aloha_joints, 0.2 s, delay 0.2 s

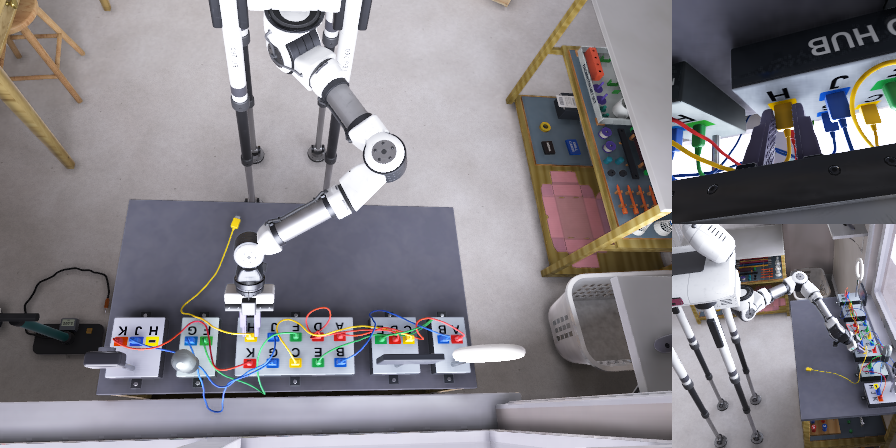R joints -36 91 111 105 -40 -59 -87, 851 -128 847, 67 -5 -74, 6 100 -1, 19. Torso joints 664. Base. Camera 1049 -52 1980, -38 13 -92, 8 99 10
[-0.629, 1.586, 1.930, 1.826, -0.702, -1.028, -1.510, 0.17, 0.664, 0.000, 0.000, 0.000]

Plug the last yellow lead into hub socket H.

[-0.630, 1.599, 1.915, 1.824, -0.756, -1.030, -1.478, 0.00, 0.664, 0.000, 0.000, 0.000]
